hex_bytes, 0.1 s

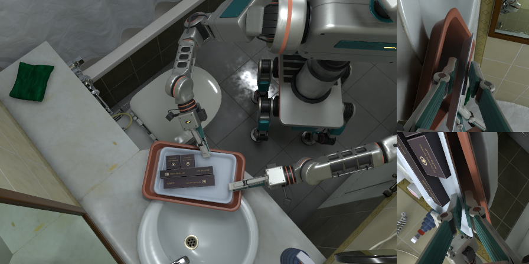R 31 1183 290, 35 58 -73, 22 71 67, 6. L 129 1169 161, -95 26 -17, -26 -96 1, 21. Camera 1230, 0 95 30, 100 0 0

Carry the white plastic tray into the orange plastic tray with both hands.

8038028097E38107FDFFF7D180F7A3804807801B90
